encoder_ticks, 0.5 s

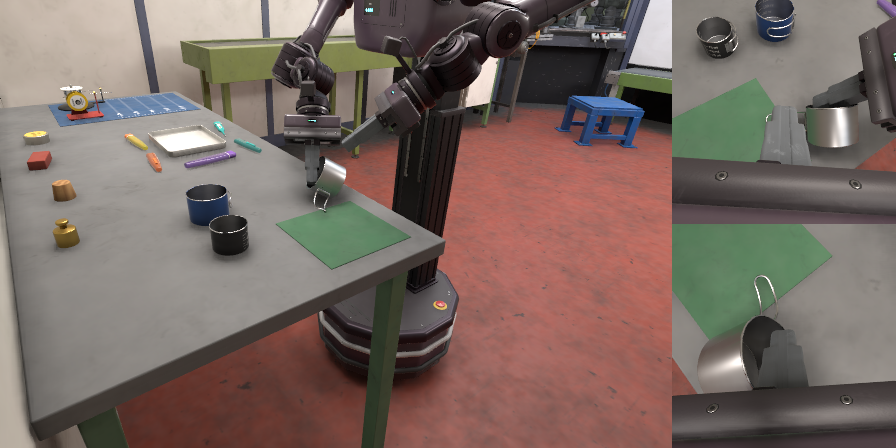R joints 39 -8 -55 72 -43 -53 -129, 503 239 47, 35 49 -80, 82 -58 0, 0. L joints 49 100 -73 120 -18 8 -105, 482 327 138, 62 -45 -64, -59 -81 0, 0. Torso joints 760. Camera 925 869 364, -53 -69 -48, -80 60 3
2497,1961,1421,2872,1557,1441,581,0,2608,3186,1223,3416,1838,2143,857,0,760

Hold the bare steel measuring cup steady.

2483,1957,1399,2903,1563,1415,603,0,2608,3186,1223,3416,1838,2143,857,0,760
